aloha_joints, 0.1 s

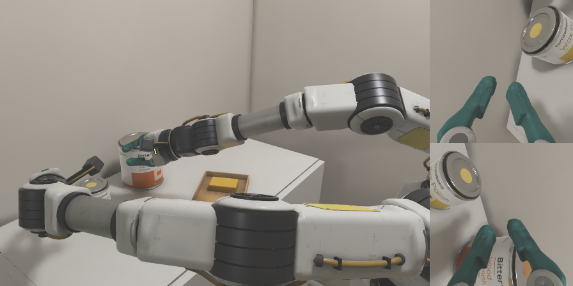R joints -58 60 -41 66 -20 -6 -24, 658 200 128, 87 36 -34, 37 -2 93, 15. L joints 63 74 67 61 7 38 -162, 671 379 125, 81 -48 -34, -38 3 -93, 13. Torso joints 527. Camera 51 668 483, 57 -72 -40, -79 -62 0
[1.092, 1.295, 1.177, 1.059, 0.115, 0.660, -2.832, 0.18, -1.018, 1.042, -0.724, 1.153, -0.345, -0.100, -0.424, 0.20, 0.527]

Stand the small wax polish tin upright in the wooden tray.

[1.094, 1.286, 1.183, 1.059, 0.108, 0.664, -2.817, 0.18, -1.010, 1.028, -0.710, 1.152, -0.356, -0.092, -0.429, 0.20, 0.503]
